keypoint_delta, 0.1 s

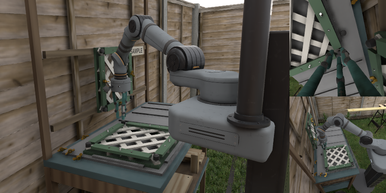R -126 381 1230, -1 100 5, -100 -1 9, 28. Base. Camera 476, 0 22 98, 100 1 0

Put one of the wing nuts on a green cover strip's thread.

R492494448518498529480498517
